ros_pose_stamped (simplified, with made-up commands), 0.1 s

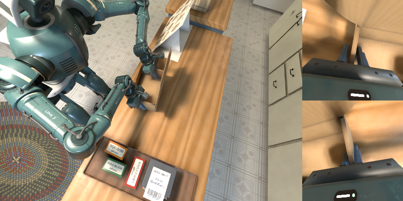R 461 -31 21, 50 3 -87, 5 -100 0, 9. L 467 195 23, 52 8 -85, 2 -100 -8, 26. Base. Camera 543 -373 762, -7 46 -88, 95 31 9
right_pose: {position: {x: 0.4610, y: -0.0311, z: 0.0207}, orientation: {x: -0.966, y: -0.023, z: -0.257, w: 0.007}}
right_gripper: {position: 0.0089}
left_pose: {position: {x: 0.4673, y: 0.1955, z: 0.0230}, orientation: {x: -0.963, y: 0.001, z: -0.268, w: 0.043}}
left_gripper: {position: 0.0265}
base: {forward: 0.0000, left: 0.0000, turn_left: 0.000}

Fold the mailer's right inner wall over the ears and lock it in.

right_pose: {position: {x: 0.4615, y: -0.0313, z: 0.0214}, orientation: {x: -0.965, y: -0.022, z: -0.262, w: 0.006}}
right_gripper: {position: 0.0000}
left_pose: {position: {x: 0.4500, y: 0.1950, z: 0.0569}, orientation: {x: -0.964, y: -0.011, z: -0.266, w: 0.020}}
left_gripper: {position: 0.0293}
base: {forward: 0.0000, left: -0.0001, turn_left: 0.000}
